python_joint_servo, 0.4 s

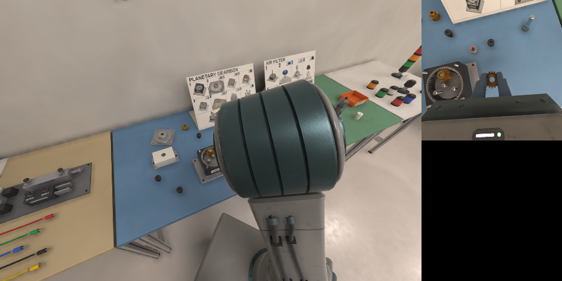R joints 94 -25 115 129 77 29 101, 462 254 150, 38 32 -87, 65 -76 1, 21. Torso joints 483. Base. Head 26 50. Camera -7 183 690, 58 28 -77, 44 -90 0
arm.servo_j([1.647, -0.442, 2.001, 2.252, 1.336, 0.511, 1.768])
arm.gripper.move(0.021)
torso.move(0.483)
base.move(0.000, 0.000, 0.000)
head.move(0.452, 0.873)

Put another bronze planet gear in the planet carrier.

arm.servo_j([1.276, -0.290, 1.938, 2.392, 1.268, 0.343, 1.870])
arm.gripper.move(0.000)
